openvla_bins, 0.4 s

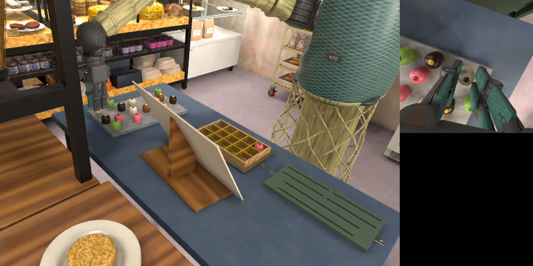R -359 -107 1064, -9 84 53, -70 -43 57, 25. Camera 586, 10 -84 -54

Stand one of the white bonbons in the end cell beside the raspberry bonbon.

170 108 117 128 128 128 50
